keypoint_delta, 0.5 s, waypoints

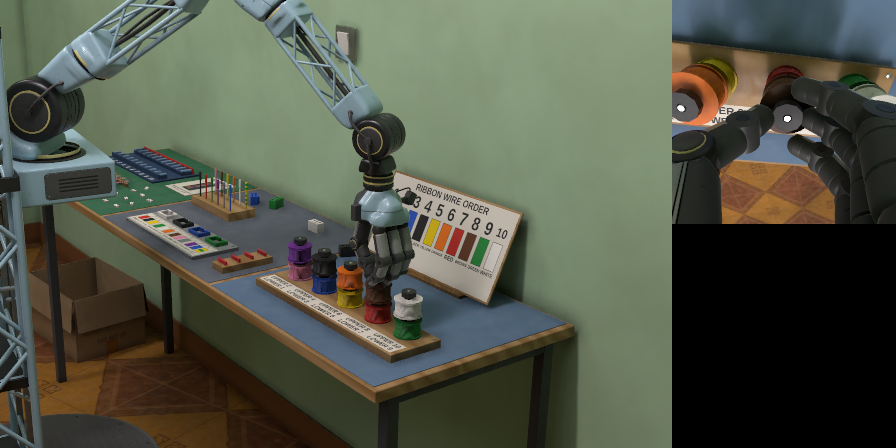R 90 702 1866, 1 100 0, 63 -1 -78, 24, tips 0 -21 175, 30 15 176, 0 26 179, -30 15 176. Base. Camera 821, 0 31 95, 100 -1 0

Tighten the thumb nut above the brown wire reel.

R501501502535500494462501507t500507498i500499499m500488497r500499500 B500500500
